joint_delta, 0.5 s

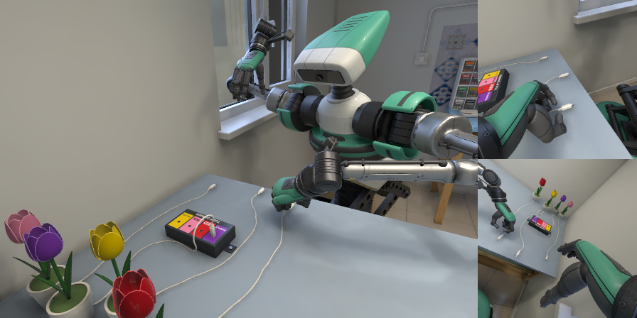R joints 145 64 -65 126 110 -101 53, 366 -163 296, 0 0 -100, 96 29 0, 96, tips 15 -12 123, 21 106 124, 4 106 125, -13 107 122, -28 104 102. L joints 117 65 -101 115 129 -58 -18, 436 107 32, -42 -20 -89, -43 90 0, 10, tips 18 -29 106, 17 -65 108, 6 -44 74, -10 -41 66, -22 -39 59. Torso joints 107. Base. Camera 862 532 420, -48 -79 -38, -84 54 -6

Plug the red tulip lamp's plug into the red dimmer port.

L481484491519476536514501t500500501i500500500m500500500r500500499l500500500 B500500500
